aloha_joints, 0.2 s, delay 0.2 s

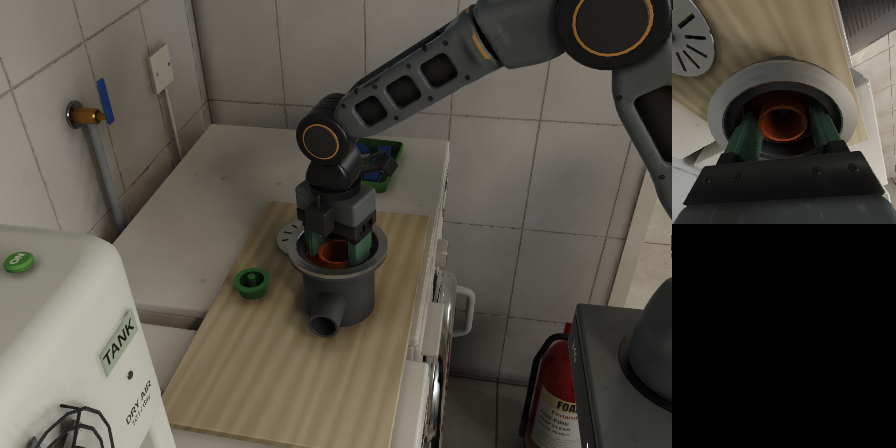R joints 11 26 101 0 54 -77, 512 -85 962, -1 0 -100, -92 40 1, 59. Torso joints 495. Base. Camera 359 606 1511, 18 -79 -58, -98 -19 -4
[0.188, 0.460, 1.755, 0.002, 0.937, -1.351, 0.63, 0.495, 0.000, 0.000, 0.000]

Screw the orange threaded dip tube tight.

[0.188, 0.460, 1.755, 0.002, 0.937, -1.933, 0.63, 0.495, 0.000, 0.000, 0.000]
